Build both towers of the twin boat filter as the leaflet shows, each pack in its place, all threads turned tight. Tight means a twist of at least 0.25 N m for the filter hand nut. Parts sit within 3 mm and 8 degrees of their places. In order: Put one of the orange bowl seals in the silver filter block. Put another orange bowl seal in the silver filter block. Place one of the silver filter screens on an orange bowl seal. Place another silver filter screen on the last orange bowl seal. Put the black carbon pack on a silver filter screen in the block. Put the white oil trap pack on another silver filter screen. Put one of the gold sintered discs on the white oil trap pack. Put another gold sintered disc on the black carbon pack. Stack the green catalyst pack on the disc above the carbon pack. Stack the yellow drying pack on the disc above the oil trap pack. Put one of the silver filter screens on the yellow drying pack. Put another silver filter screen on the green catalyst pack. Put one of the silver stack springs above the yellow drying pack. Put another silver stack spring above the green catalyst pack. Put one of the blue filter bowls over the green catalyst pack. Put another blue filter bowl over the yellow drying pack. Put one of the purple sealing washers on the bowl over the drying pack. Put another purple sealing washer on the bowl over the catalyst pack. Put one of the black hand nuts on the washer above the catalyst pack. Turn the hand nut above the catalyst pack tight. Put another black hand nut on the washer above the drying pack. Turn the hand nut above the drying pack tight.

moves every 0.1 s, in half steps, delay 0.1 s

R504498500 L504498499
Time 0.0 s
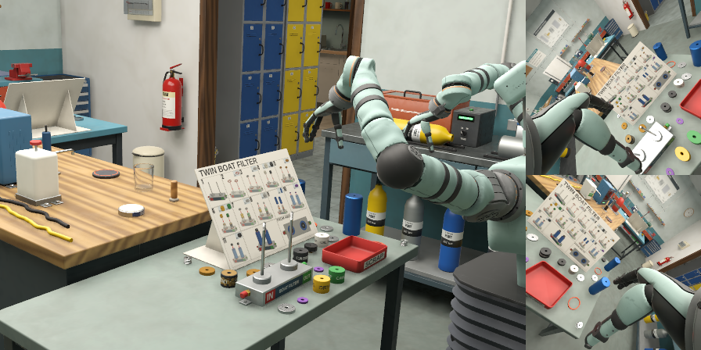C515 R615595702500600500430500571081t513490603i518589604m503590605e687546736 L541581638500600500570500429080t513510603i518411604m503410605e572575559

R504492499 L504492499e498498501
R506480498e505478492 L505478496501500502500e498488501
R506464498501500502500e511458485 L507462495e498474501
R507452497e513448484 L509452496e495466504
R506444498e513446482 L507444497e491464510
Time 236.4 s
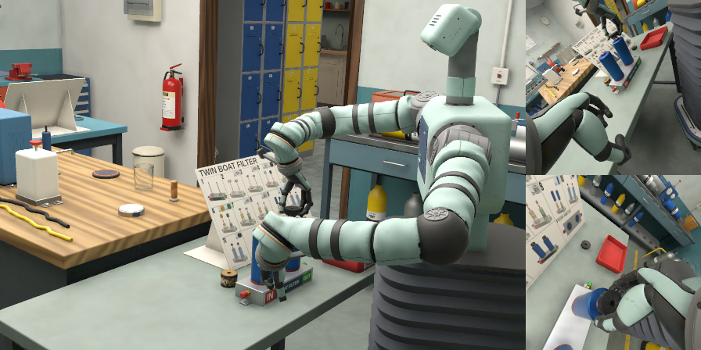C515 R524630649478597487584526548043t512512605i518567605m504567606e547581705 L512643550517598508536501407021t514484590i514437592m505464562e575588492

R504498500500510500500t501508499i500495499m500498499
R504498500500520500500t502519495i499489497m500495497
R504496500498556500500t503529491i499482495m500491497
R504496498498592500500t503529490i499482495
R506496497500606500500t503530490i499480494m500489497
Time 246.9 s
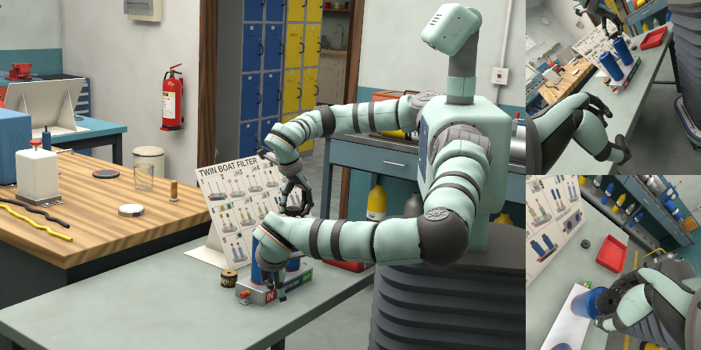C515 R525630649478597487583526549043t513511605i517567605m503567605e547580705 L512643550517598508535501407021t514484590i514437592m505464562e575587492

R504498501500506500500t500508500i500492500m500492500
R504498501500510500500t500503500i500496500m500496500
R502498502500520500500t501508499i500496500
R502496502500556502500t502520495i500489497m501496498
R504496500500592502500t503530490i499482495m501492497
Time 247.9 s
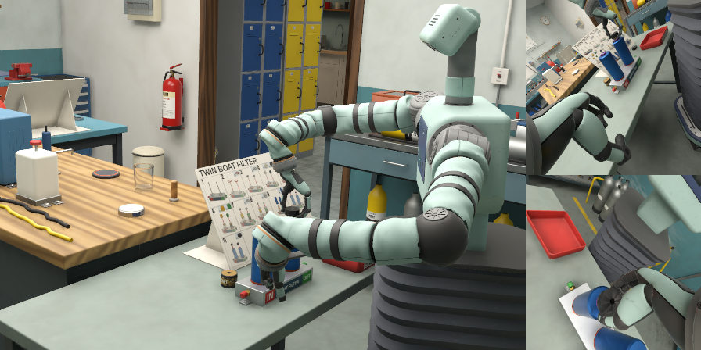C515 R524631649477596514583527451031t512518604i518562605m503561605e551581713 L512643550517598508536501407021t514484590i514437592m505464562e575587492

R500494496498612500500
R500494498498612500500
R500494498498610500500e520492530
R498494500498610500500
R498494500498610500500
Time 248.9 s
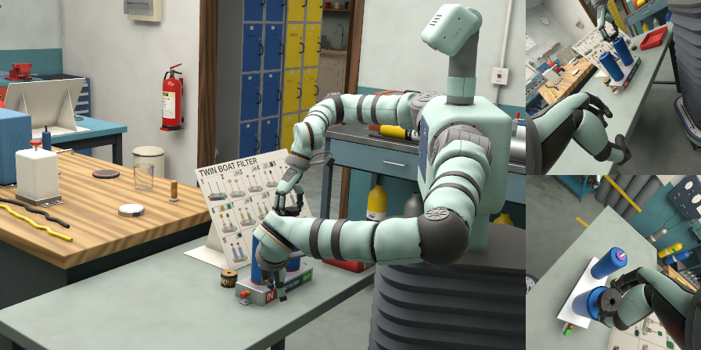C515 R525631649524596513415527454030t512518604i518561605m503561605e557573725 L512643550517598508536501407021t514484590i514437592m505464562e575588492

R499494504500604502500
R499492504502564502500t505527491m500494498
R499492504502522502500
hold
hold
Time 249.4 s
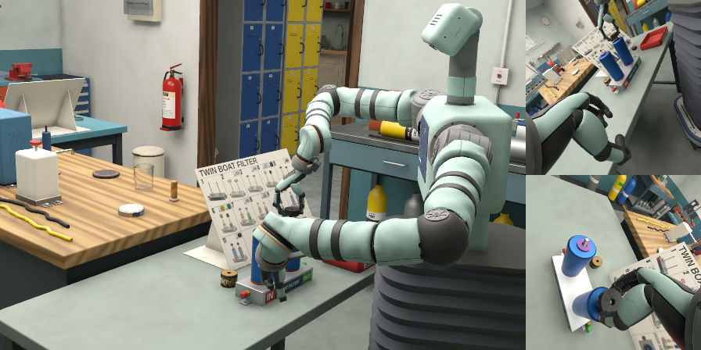C515 R525631649526596494406526521030t512518604i518561605m503561605e553567719 L512643550517598508535501407021t514484590i514437592m505464562e575588492

R498492502502496502500t504521494i499487497m501496498
R498492502502494502500t501507499i500496500m500499500
R498494502500490500500t499500500i500501500m500501500
R498494502500480500500t499499500i500501500m500501500
R500494500502444500500t499499500i500501500m500502500
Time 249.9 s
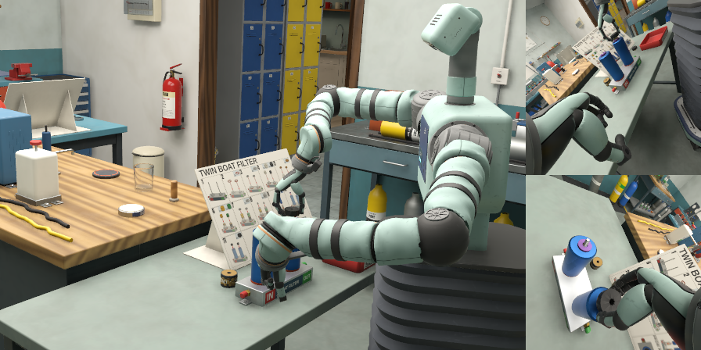C515 R524631649526597495405526517034t513516604i518563605m503562605e553567719 L512643550517598508535501407021t514484590i514437592m505464562e575587492

R502496498502406500500t499499500i500502500m500502500
R504498500500390500500t499496500i500505500m500505500
R504498501498386500500i500505500
R504498501498386500500t500497500i500502500m501502500
R504498500500386500500t501500500i500499500e504528501
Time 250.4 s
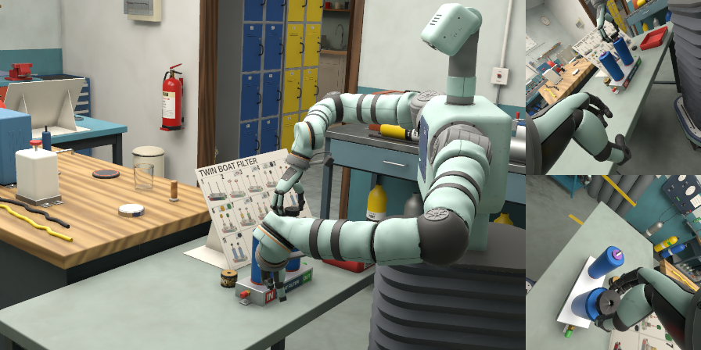C515 R524630649521597516422526443044t512511605i518568605m503567605e558573725 L512643550517598508536501407021t514484590i514437592m505464562e575588492

R506498499500388500500
R506498499500388500500i500499500
R506496499500388500500
R506498501500388500500
R506498503500388500500
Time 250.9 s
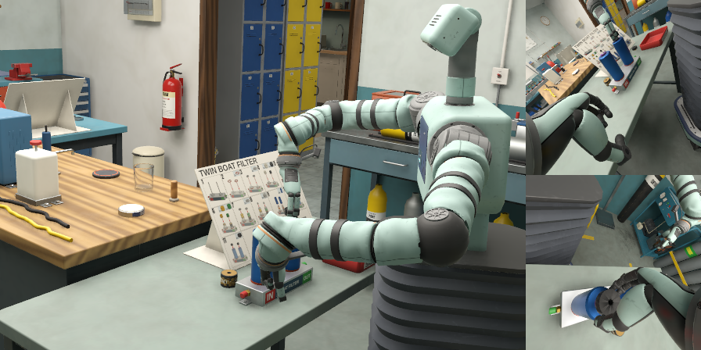C515 R524630649496597526513526404044t513511605i518567605m504567605e556579723 L512643550517598508536501407021t514484590i514437592m505464562e575588492

R506496503500388500500
R504496503502388500500
R505498505502388500500
R505498505502388500500
R503498506502388502500e483502462
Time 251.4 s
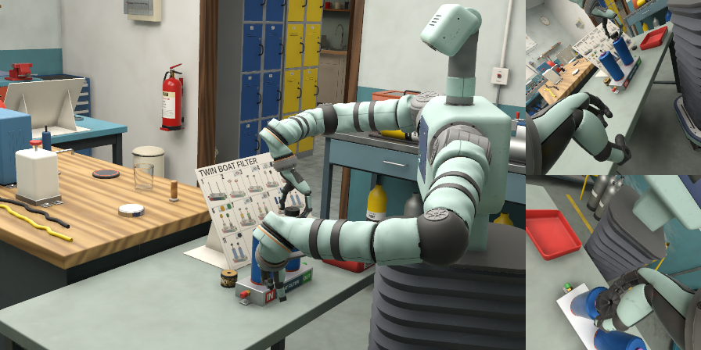C515 R525630649476597509590525465043t513511605i518567605m504567605e550579712 L512643550517598508536501407021t514484590i514437592m505464562e575588492

R501498506502388502500
R501498506502394502500
R502498504502434502500
hold
hold
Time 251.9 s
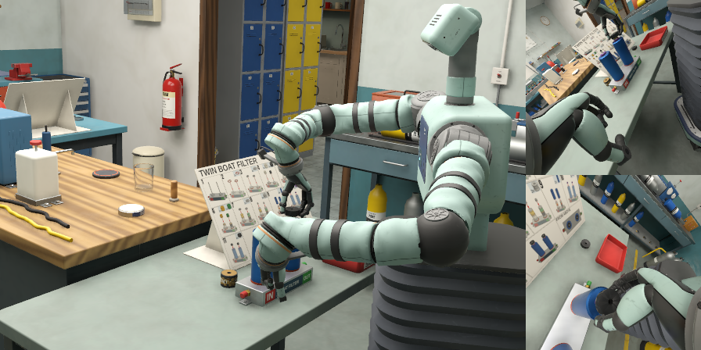C515 R525630649478597486582526551043t513511605i518567605m504567605e547579705 L512643550517598508536501407021t514484590i514437592m505464562e575587492

R502496504500504500500t500503500i500497500m500497500
R502496504500506500500t500509500i500492500m500491500
R502498502500510500500t500503500i500496500m500497500
R502498502500520500500t500509498i500495499m500498499
R502498500500556502500t502521495i499488497m500495498
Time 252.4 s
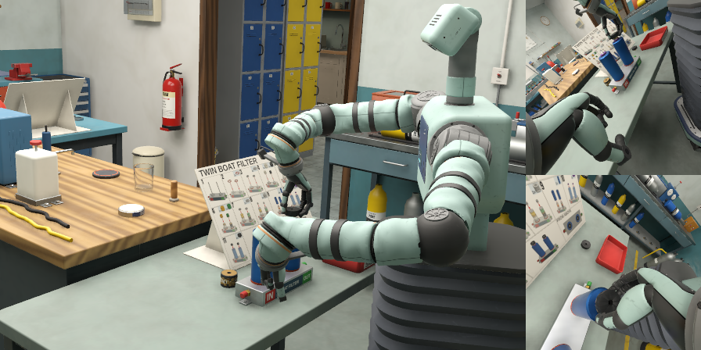C515 R525630649478597487584526548036t513514605i518563606m504563606e547579705 L512643550517598508536501407021t514484590i514437592m505464562e575587492

R502498498500592502500t504531490i499481495m500491497e508506517
R504496498498608500500t504529491
R504496500498612500500t504529490i499479494m500489497
R502494498498612500500
R502494498498612500500
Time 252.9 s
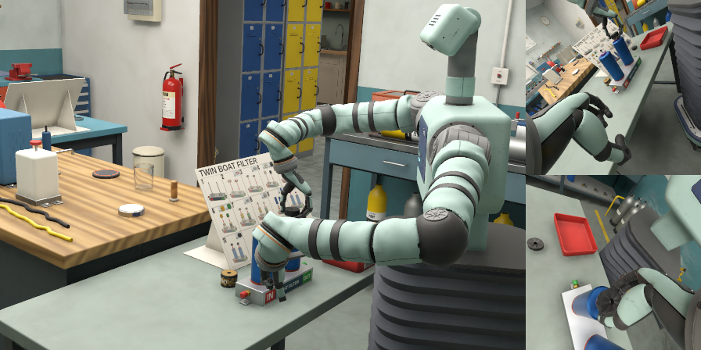C515 R524631649475596508592526472032t512518604i518562605m503562605e550580711 L512643550517598508536501407021t514484590i514437592m505464562e575587492

R502494500498612500500t504529490
R500494500498612500500
R500494500498612500500e523494535
R500494500498612500500
R500494500498612500500
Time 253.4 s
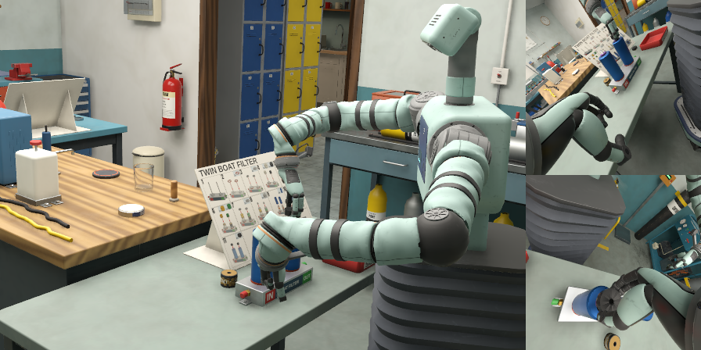C515 R524631649495596526520527406032t513518604i518562605m503561605e556579722 L512643550517598508536501407021t514484590i514437592m505464562e575587492

R498494502498610500500e512482519
R500494502498610500500
R500494502500612502500
R500494504500612502500
R500494504498614502500
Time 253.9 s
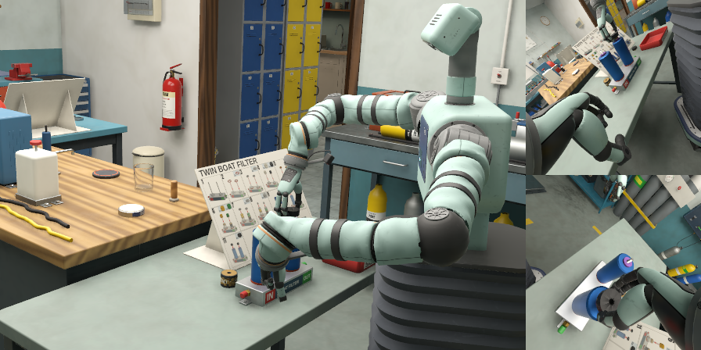C515 R524631649520596518428527437031t513518604i517562605m503561605e558573726 L512643550517598508535501407021t514484590i514437592m505464562e575587492

R500494504498614500500
R500494504500604500500
R500494504500564502500
R500494502500524502500
hold
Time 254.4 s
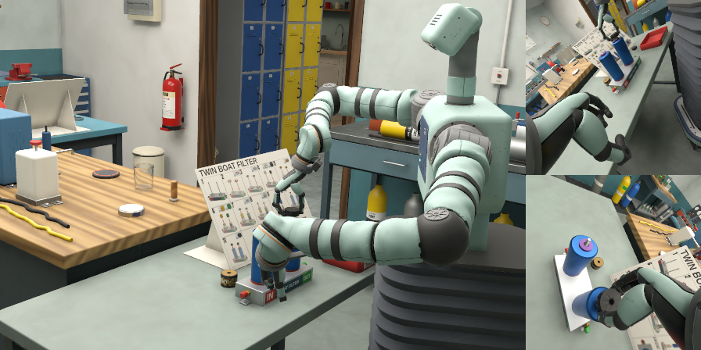C515 R525631649526597495405526519031t513517604i517562605m503561605e553565719 L512643550517598508535501407021t514484590i514437592m505464562e575587492

hold
R500494502502496500500t503523493i500485496m501493498
R500494502502492500500t501508498i500495499m500497499
R500494500500490502500t500499500i500501500m500501500
R500494500500480502500t499499500
